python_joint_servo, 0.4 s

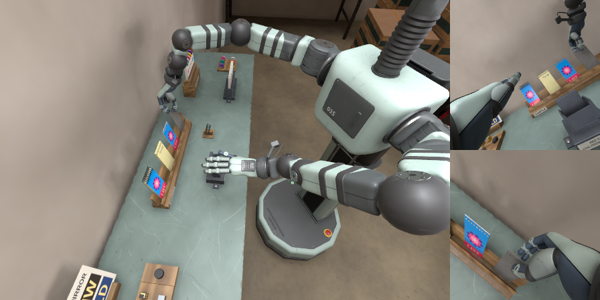R joints 97 56 88 65 71 2 -44, 580 -408 138, -11 37 -92, 83 -48 -29, 16, tips 13 25 105, 20 55 105, 5 53 105, -8 34 56. L joints 116 19 44 124 -1 53 -37, 493 -41 158, 34 -43 -83, -83 28 -49, 25, tips 47 -87 62, 22 -120 81, 3 -129 86, -15 -122 82. Torso joints 767. Base. Camera 648 300 758, -24 -55 -80, -92 40 0
right.servo_j([1.700, 0.979, 1.533, 1.136, 1.244, 0.029, -0.768])
right.gripper.move(0.016)
right.move_thumb(0.013, 0.025, 0.105)
right.move_index(0.020, 0.055, 0.105)
right.move_middle(0.005, 0.053, 0.105)
right.move_ring(-0.008, 0.034, 0.056)
left.servo_j([2.019, 0.338, 0.767, 2.156, -0.023, 0.927, -0.642])
left.gripper.move(0.025)
left.move_thumb(0.047, -0.087, 0.062)
left.move_index(0.022, -0.120, 0.081)
left.move_middle(0.003, -0.129, 0.086)
left.move_ring(-0.015, -0.122, 0.082)
torso.move(0.767)
base.move(0.000, 0.000, 0.000)

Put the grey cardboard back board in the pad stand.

right.servo_j([1.695, 0.984, 1.533, 1.144, 1.238, 0.031, -0.765])
right.gripper.move(0.003)
right.move_thumb(0.013, 0.032, 0.105)
right.move_index(0.020, 0.048, 0.105)
right.move_middle(0.005, 0.045, 0.105)
left.move_thumb(0.047, -0.088, 0.063)
left.move_middle(0.003, -0.128, 0.087)
left.move_ring(-0.015, -0.122, 0.081)
